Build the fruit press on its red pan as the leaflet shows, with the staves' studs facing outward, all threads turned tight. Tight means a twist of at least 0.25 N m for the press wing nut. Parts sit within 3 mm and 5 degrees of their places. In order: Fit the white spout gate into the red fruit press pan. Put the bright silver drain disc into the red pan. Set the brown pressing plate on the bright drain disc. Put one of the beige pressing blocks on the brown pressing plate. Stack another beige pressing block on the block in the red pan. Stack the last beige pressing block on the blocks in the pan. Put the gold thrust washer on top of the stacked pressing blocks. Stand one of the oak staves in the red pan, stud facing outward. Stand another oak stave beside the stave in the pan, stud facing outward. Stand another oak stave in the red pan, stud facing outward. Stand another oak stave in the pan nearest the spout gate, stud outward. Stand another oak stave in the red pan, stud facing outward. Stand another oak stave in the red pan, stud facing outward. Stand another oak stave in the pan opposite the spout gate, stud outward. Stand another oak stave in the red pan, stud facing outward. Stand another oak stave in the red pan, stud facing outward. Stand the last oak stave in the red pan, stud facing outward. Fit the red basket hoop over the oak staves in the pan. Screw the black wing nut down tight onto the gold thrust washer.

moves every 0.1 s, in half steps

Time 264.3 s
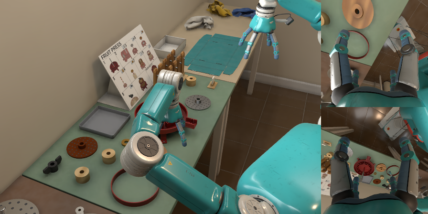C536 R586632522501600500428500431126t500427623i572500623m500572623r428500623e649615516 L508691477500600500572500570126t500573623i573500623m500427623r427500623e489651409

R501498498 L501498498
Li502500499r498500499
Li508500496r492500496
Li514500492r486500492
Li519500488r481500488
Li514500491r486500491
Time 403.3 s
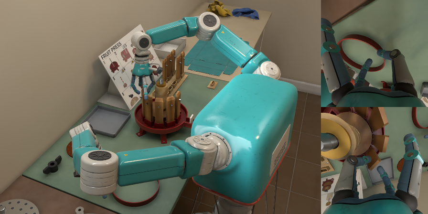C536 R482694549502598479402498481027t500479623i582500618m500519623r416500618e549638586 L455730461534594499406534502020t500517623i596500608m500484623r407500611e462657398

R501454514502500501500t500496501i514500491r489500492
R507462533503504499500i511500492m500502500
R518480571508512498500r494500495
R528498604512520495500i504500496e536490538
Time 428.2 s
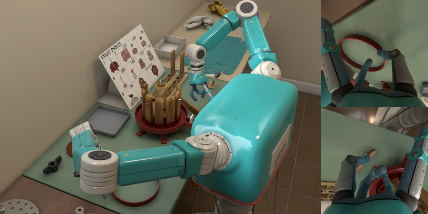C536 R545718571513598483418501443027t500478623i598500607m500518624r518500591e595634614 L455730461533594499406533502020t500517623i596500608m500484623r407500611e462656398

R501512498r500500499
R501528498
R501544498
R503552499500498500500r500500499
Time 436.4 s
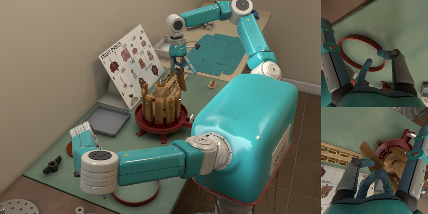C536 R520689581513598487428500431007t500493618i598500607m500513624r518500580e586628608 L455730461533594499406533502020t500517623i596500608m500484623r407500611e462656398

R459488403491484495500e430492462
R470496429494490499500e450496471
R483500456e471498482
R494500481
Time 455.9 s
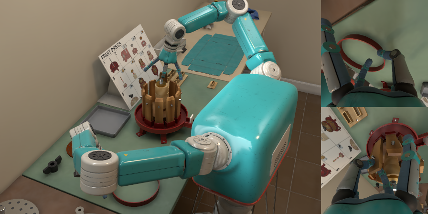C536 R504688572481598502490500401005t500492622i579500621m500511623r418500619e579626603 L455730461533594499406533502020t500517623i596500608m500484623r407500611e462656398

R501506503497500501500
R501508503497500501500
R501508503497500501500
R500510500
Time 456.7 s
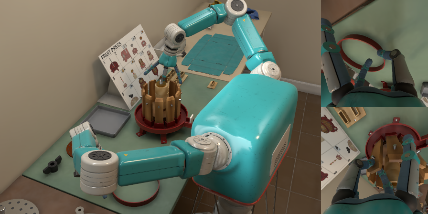C536 R504694573480598500490498401005t500492622i579500621m500511623r418500619e579628605 L455730461533594499406533502020t500517623i596500608m500484623r407500611e462656398

R501500498
hold
hold
R501504498t500519487i499500500m500470477 L503514499t500498500m500501500
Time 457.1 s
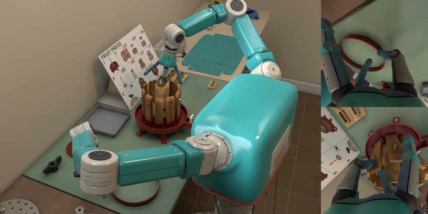C536 R504694573480598500490498401005t500492622i578500621m500511623r418500619e579628605 L455731461533594499406533502020t500517623i596500608m500484623r407500611e462656398

R501512498t500509495m500485491 L502530501t500495500m500505500
R502516501t500499500i501500500m500500501 L500536500501500498500
R502512501t500499500i501500500m500502500 L500534500t500495500m500505500
R501504498t500498499m500503499 L503520499t500495500m500505500
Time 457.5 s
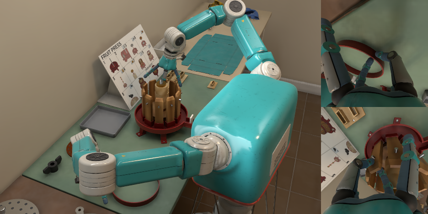C536 R504697573480598500490498401010t500490623i579500621m500513624r418500619e578630606 L455738462534594499406534502011t500512623i596500608m500488623r407500611e461659400

R501498498t500497499m500503499 L503504499t500495500m500505500
R502482501t500489500i506500496m500509500r495500497e506490497 Lt500495500m500505500
R504464502t500481501i509500494m500517500r492500495e512484495 Lt500498500m500506500
R508452507t500476501i510500493m500523500e517486498 Lt500499499m500503499
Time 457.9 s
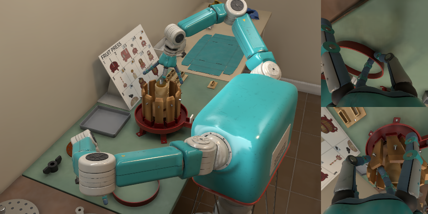C536 R504693573480598500490498401036t500476623i585500617m500524623r413500616e579628605 L455739462534594500406534502002t500508624i596500608m500493624r407500611e461660400

R514448517t500474500i511500492m500526500r496500497e524490502 Lt500490494i498500502m500514491r498500498
R532454542500500496500t500473500i509500493m500528500r497500497e541496513 Lt500481487i495500504m500525480r501500500
R551462566500500491500t500473500m500529500r497500497e556502523 L500496500501498498500t500477482i495500504m500531472r503500503
R563466582501500489500t500473500i504500497m500529500r492500493e564508528 L500490500502498492500t500478483i495500504m500530473r504500503
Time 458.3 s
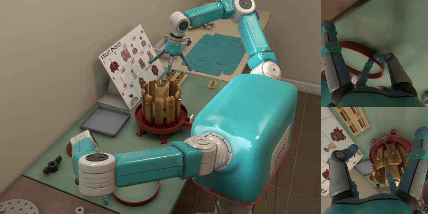C536 R512684584484599500490498401103t500442624i594500610m500558624r412500615e588627607 L455739462536593500407536501000t500505622i592500612m500494623r410500614e461660400

R569468587501500489500t500483500r491500492e565512526 L500484500501500482500t500479484i495500504m500531472r504500503
R570470588500500487500t500490499e564512521 L496476498499500468500t500480485i495500504
R569470590500500487500m500502499e559512516 L496468500501500457500i494500504r504500502
R569470590500500487500r495500495e553514515 L496458500500500470500t500481486i494500504r502500501
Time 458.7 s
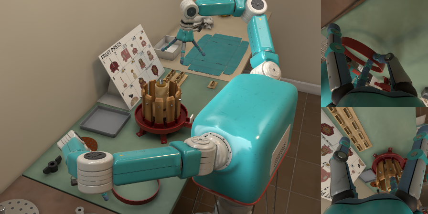C536 R527677604493600499490499401126t500427623i596500609m500573623r407500612e602629612 L454733462557582500418557501000t500504621i586500616m500492624r415500617e458662404

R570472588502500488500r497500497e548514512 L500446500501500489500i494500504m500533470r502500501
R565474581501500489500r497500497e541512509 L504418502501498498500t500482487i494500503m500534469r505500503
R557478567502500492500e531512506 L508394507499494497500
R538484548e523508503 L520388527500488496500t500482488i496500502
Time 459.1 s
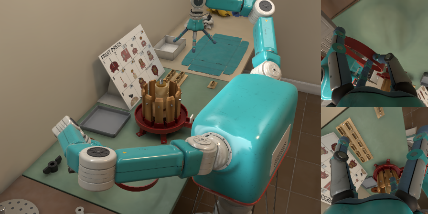C536 R541672620500600500490500400126t500427623i596500609m500573623r408500612e612632614 L455715463558581502419558498000t500503621i579500620m500492624r419500620e460657402

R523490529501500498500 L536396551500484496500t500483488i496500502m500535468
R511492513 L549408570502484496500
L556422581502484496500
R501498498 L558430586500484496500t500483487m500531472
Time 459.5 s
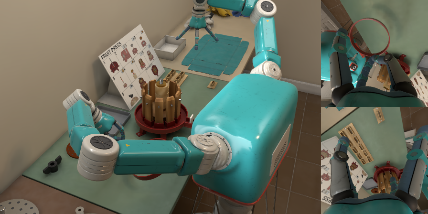C536 R543671623500600500490500400126t500427623i596500609m500573623r408500612e614633614 L466696479559580510421560489000t500500619i576500622m500495623r420500620e461650405

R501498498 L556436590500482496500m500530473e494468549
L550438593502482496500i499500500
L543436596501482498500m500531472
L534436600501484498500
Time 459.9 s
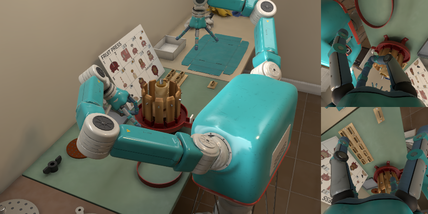C536 R543671623500600500490500400126t500427623i596500609m500573623r408500612e614633614 L477682500559579518424561479000t500499618i575500622m500494623r420500620e460643418

L525436605502484496500
L518436605502482496500t500488491i498500501m500528476r502500501
L511436606501482498500t500494495i494500502m500520485r505500502
L506444606501482498500t500501499m500510493r506500503
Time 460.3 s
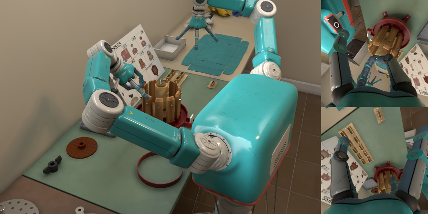C536 R542671623500600500490500400126t500427623i596500609m500573623r408500612e614633614 L480671521558578524428563471000t500500619i573500623m500494623r422500621e461637437

L505458605501484498500t500506502i497500501m500502498r503500501
L502486588501486498500i506500498r499500499
L501520564501490498500t500504501i511500496r494500497
L501554532503492499500t500505502i525500485m500500501r478500486e495516518
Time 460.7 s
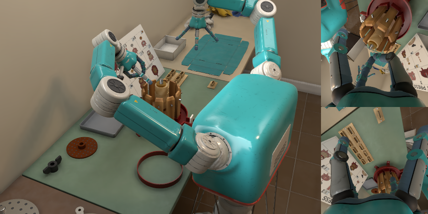C536 R543672623500600500490500400126t500427623i596500609m500573623r408500612e614633614 L481668541556577530432564464000t500505620i576500622m500494622r423500622e464637454

L501576510t500503502m500501502
L501564498500498500500m500501501
L501540498500498500500t500500501m500502500
L501516498t500498501
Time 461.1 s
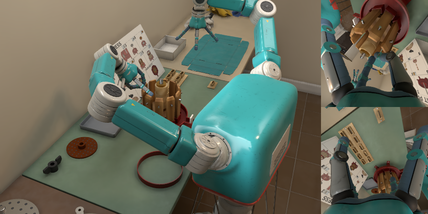C536 R542672623500600500490500400126t500427623i596500609m500573623r408500612e614633614 L481681542556577532433564462001t500508622i595500609m500494624r404500609e461641454

L502504496m500502500
Lt500497500
Lt500498500m500502499
L502498496t500496497i500500501m500509495
L502506483500502500500t500499498m500504496
